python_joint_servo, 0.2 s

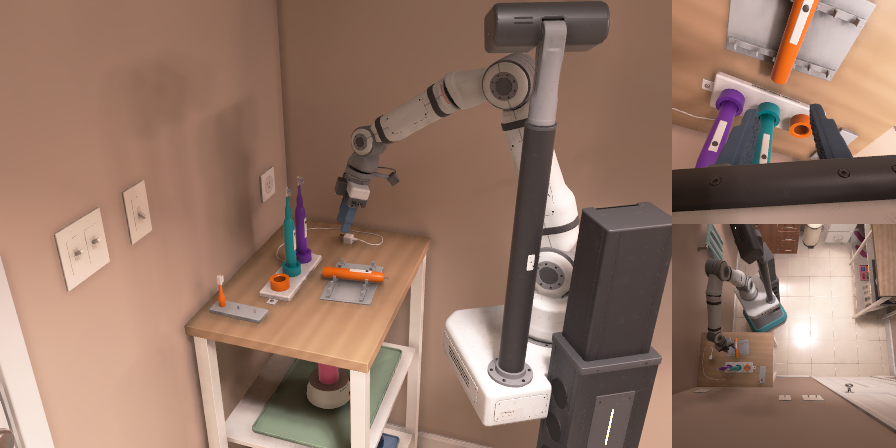R joints -47 15 110 13 42 129, 390 401 175, 6 28 -96, -100 2 -6, 46. Torso joints 479. Base. Camera -1044 670 884, 89 -15 -44, -18 -98 -2
arm.servo_j([-0.819, 0.253, 1.920, 0.223, 0.728, 2.255])
arm.gripper.move(0.046)
torso.move(0.479)
base.move(0.000, 0.000, 0.000)

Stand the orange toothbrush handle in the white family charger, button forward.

arm.servo_j([-0.816, 0.231, 2.067, 0.249, 0.557, 2.449])
